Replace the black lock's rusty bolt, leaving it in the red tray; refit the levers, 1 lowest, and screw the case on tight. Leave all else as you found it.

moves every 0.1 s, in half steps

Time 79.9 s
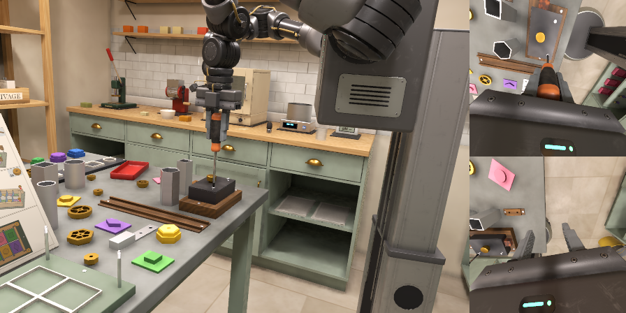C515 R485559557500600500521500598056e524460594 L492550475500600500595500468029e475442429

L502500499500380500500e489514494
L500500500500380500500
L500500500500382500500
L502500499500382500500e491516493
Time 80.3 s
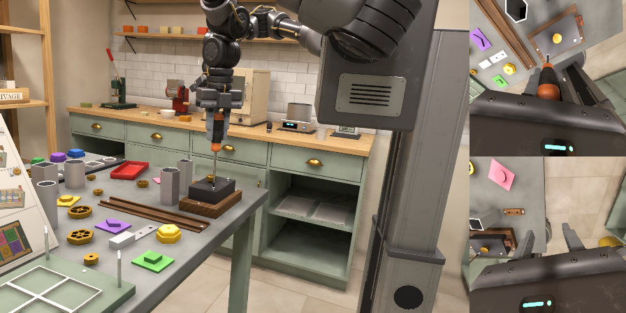C515 R485559557500600500521500598056e524460594 L492550475500600500586500551029e473445428

L502500499500380500500
L501500502500380500500
L501500502500380500500e492514497
L500500500500380500500
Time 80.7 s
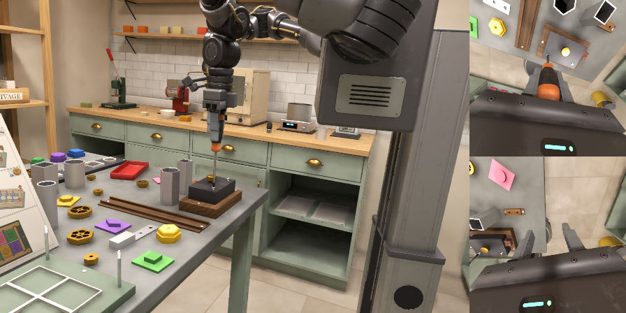C515 R485559557500600500521500598056e524460594 L492550475500600500518500598029e471449427

L500500500500380500500
L500500500500380500500
L500500500500380500500e495512498
L500500500500382500500e500500500
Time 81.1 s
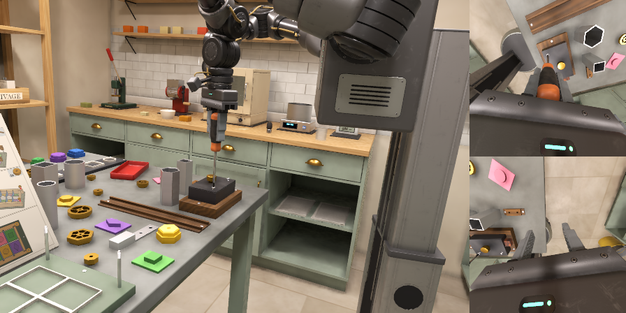C515 R485559557500600500521500598056e524460594 L492550475500600500437500578029e469452426

L500500500500380500500
L500500500500380500500
L498500501500380500500e494514496
L498500501500388500500
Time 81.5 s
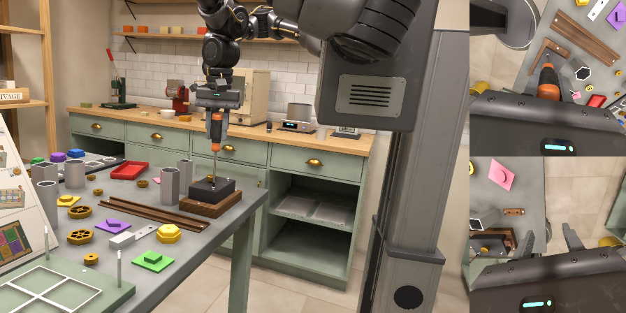C515 R485559557500600500521500598056e524460594 L492550476500600500400500504029e469454426

L500500500500430500500
L500500500501472502500
hold
hold
